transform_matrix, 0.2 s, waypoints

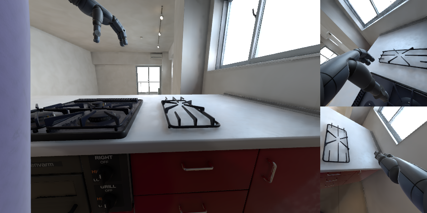R 413 13 296, 0 0 -100, 100 0 0, 25, tips 51 88 63, 26 129 85, 7 129 85. L 437 467 285, 17 -8 -98, -98 -12 -16, 83, tips 17 11 104, 26 -92 107, 7 -92 107. Camera 242 64 154, 72 65 -25, 67 -74 0
right matrix: 0.000 1.000 -0.002 0.413 1.000 0.000 -0.002 0.013 -0.002 -0.002 -1.000 0.296; gripper: 0.025; thumb: 0.051 0.088 0.063; index: 0.026 0.129 0.085; middle: 0.007 0.129 0.085
left matrix: 0.106 -0.980 0.169 0.437 -0.989 -0.121 -0.083 0.467 0.102 -0.158 -0.982 0.285; gripper: 0.083; thumb: 0.017 0.011 0.104; index: 0.026 -0.092 0.107; middle: 0.007 -0.092 0.107

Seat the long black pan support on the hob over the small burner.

right matrix: 0.000 1.000 -0.001 0.413 1.000 0.000 -0.001 0.012 -0.001 -0.001 -1.000 0.296; thumb: 0.052 0.088 0.063
left matrix: 0.142 -0.952 0.270 0.487 -0.980 -0.174 -0.101 0.460 0.143 -0.250 -0.958 0.284
